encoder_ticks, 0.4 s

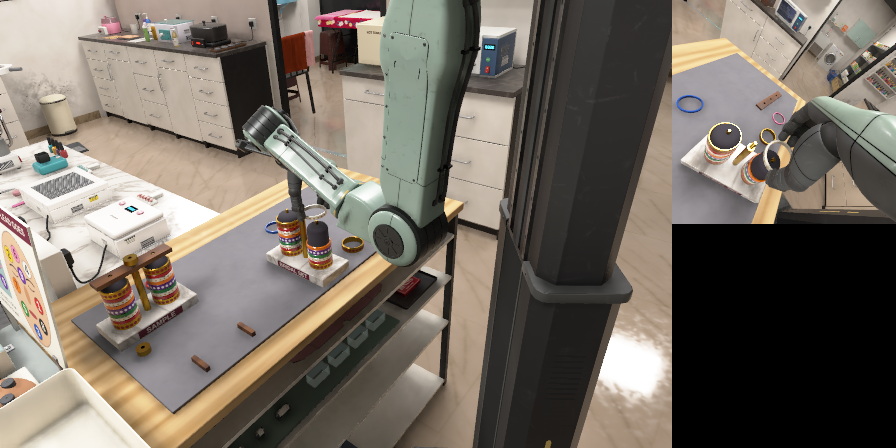R joints 38 -2 115 -39 -106 73, 307 -332 195, 0 -1 -100, -56 -83 1, 54, tips 20 15 149, 27 88 150, 5 88 150, -16 81 145. Torso joints 838. Base. Camera 120 630 723, 12 -85 -51, -99 -10 -7
2478,2027,3354,1603,847,2879,54,20,15,149,27,88,150,5,88,150,-16,81,145,838,0,0,2048

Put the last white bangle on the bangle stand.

2484,2016,3326,1610,880,2899,39,20,19,149,27,86,150,5,85,150,-16,82,145,838,0,0,2048
